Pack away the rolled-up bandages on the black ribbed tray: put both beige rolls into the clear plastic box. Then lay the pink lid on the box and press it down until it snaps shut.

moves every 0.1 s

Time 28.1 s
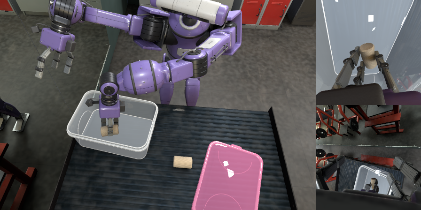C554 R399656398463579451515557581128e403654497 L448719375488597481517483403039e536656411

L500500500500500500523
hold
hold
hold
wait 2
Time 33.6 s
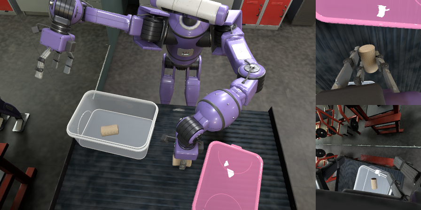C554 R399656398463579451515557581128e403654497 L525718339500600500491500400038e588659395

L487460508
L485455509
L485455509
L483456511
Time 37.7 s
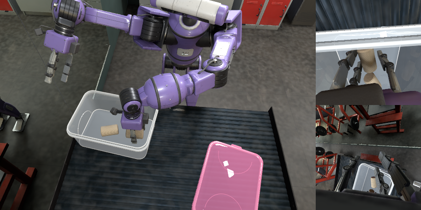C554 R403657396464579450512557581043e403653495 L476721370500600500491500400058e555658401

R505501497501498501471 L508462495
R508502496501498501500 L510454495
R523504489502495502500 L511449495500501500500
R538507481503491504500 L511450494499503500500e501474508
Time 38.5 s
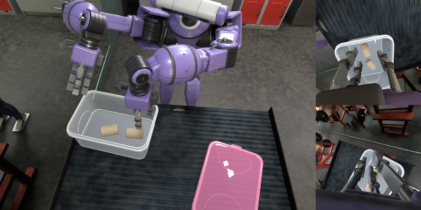C554 R428662383465578448489551585014e406647480 L486681364498600494478493403058e560638406

R547508476504489505500e513483469 L536487479493515500500
R548508476503489505500 L542502476493515500500
R547510476503489505500 L545510475493515500500
R546510476503489505500 L544512475493514499500
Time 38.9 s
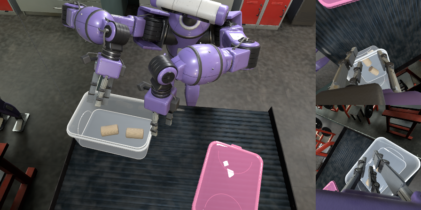C554 R448666372467579447471545585014e413640464 L503679355495598483456483412058e579637403

R545509477503489505500 L543513476494514499500
R545509477504490505500 L544513476494514499500
R546508477503490505500e527489465 L545513476493513499500
R547508477503489505500e528490468 L544513476493513499500
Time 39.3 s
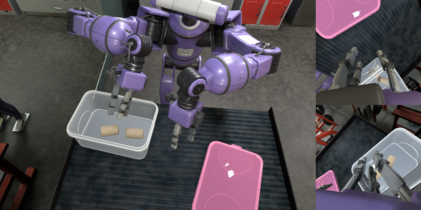C554 R468670362469579447455537581014e423636448 L522685344492596474438475425058e598642402

R546508477503489505500e530493468 L544513476493513499500
R545509477503489505500e532495468 L544513476493513498500
R545509477502489506500 L544513475493513497500
R546510477502489506500 L544513475493512497500
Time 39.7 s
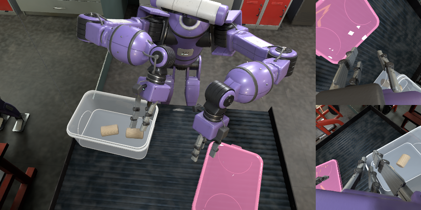C554 R488674352471579446439528574014e438633434 L542691333489593466424470443058e615647404

R545513477502489505500 L544513476492512496500
R544515477502489505500e536502475 L544512476492512496500e530509510
R542520479502489506500 L544513476492512496500e527509511
R541524480502489506500 L544513476492512496500e525510511
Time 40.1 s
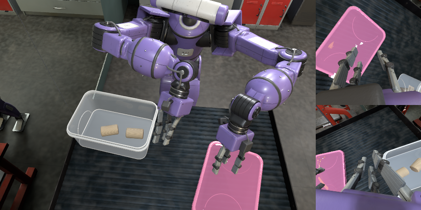C554 R506679343473579445427521565014e454634422 L559696323487590459414469459058e628652408

R539528480502489506500 L544513476492512496500
R537531481502489505500 L544513475492512496500
R536532481502489505500 L544513475491512496500
R536533481502489506500 L544513476491512496500
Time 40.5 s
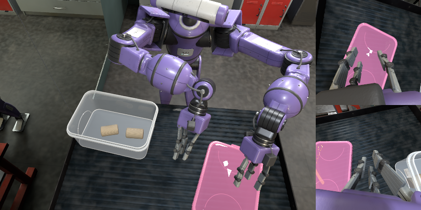C554 R525694333475579444415510551014e469641412 L581702311483585450406471483058e637658412

R536532482501489506500e535516486 L544512477492512496500
R534530483501490505500 L542512477492512496500
R527524486501492504500 L533510482493509496500
R519517490501494503500 L523506487495506497500
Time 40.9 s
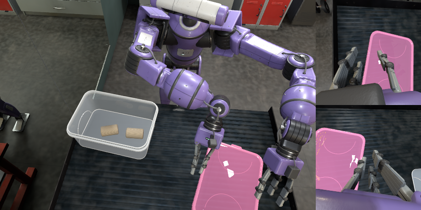C554 R539707326477579443408501539014e483649407 L598708301479580444403476502058e642664414

R509509495500496501500 L511503493497503499500
L503501499499501500500
hold
hold
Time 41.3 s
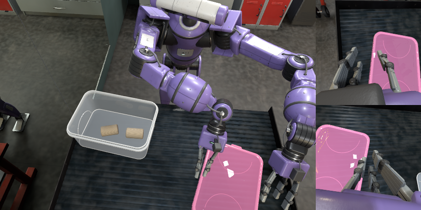C554 R542709324478579443407500536014e486650406 L601708300478579442403477506058e643665415

hold
hold
L499500499
R500500500
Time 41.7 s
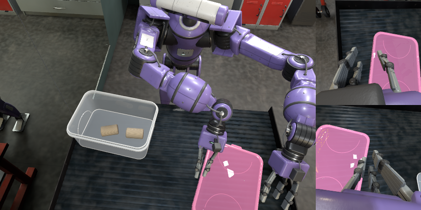C554 R542709324478579442407500536014e485650406 L601708300478579442403477506058e642665415

hold
hold
R501505500 L499506500500500500460e500498501
R501511499 L497512501500500500460
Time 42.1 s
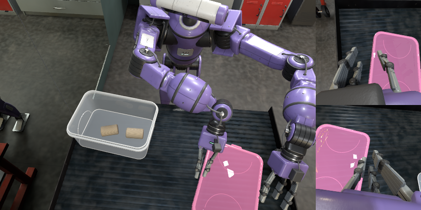C554 R542710324478579442407500536014e486650406 L601709300478579442403477506058e642665415

R501516499 L497516501500500500460
R502519499 L497519501500500500460
R502514499 L498514500500500500472
R502511500 L498510501
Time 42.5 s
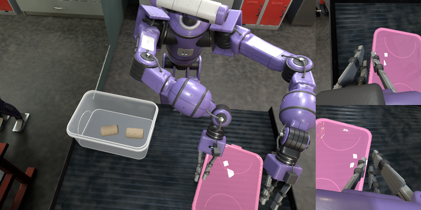C554 R543717324478579443407500536014e487654405 L600717300478579442403477506018e642667415

R502508500 L498509501
R502507499 L498508501
R503504498 L497505501
R505501498 L495501502
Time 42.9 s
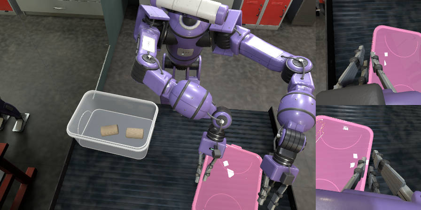C554 R544720323478579443407500536014e488656404 L598719300478579442403477506014e643668414

R507499498 L494499503
R507500498 L494499503
L493499502
hold
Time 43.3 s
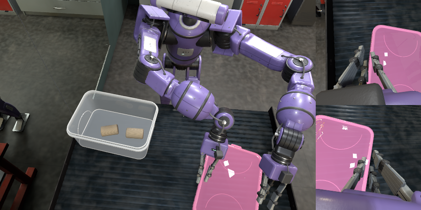C554 R545720323477579443407498536016e490657404 L598719301479579442402478505016e643668415

hold
hold
R506494499 L491494502
R506488502 L489488505
R503486511 L486487515
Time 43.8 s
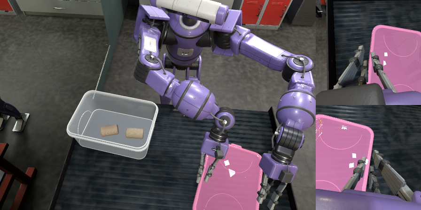C554 R545719323476579443407498536016e490656404 L598718301480579442402479505016e643667415

R500488522 L482489525
R496492533499500497500e477484505 L478493534501501503500
R493496539 L475497541
R492498541 L475499544
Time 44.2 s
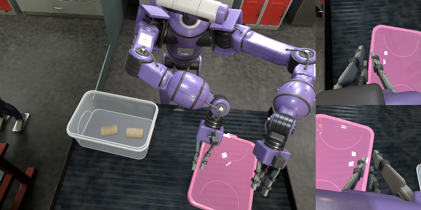C554 R540715336476578443407497536017e480649407 L593714314480578441402480506016e650663422

R492499541e477487508 L475501545
R492498540499501497500e479486509 L475500543
R492499539e480493507 L476501542
R495502531e486496505 L479503534
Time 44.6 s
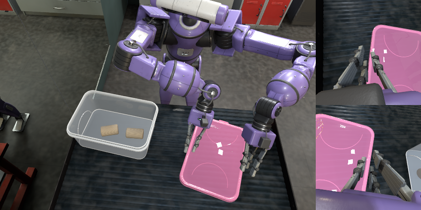C554 R534715354475578443407497536017e470645410 L586714332481578441402480506016e656661430

R498508521 L482509525502502504500
R502510510 L486513514
R505509502 L489511507e499500499
R506505499 L491507504
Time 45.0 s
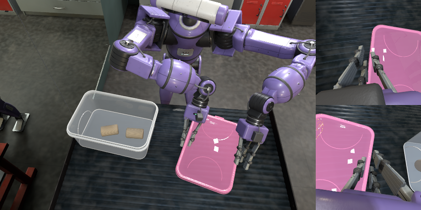C554 R532720360475578443407497536017e468646411 L584719338480579442402480507017e657661432

hold
R507499499
hold
R506499499499500496540 L492500502
